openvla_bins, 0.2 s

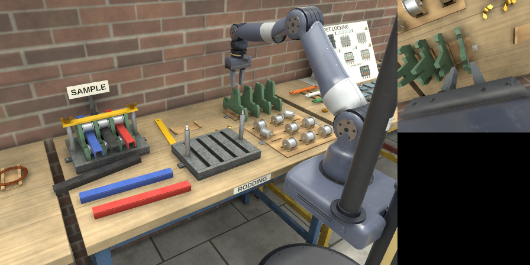R 173 -225 1360, 0 87 49, -86 25 -44, 34. Base. Camera 633, 0 -87 -50

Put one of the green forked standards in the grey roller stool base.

128 128 129 128 128 128 79 128 128 128
